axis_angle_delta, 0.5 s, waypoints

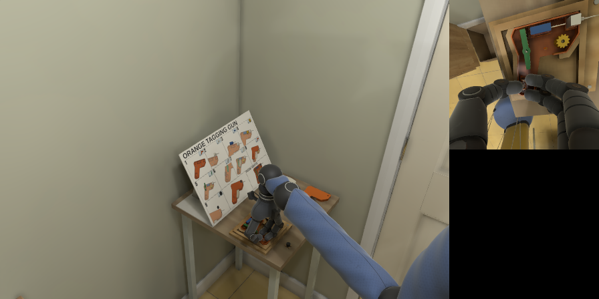R 599 -577 27, 4 7 -100, -55 -83 -8, 3, tips 0 -14 159, 15 11 160, -15 11 160. Base. Camera 372 378 1056, 30 -78 -56, -94 -35 -1

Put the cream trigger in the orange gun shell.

gripper: 1.0; thumb: 0.0 -0.3 0.0; index: 0.0 0.5 0.0; middle: 0.0 0.4 0.0
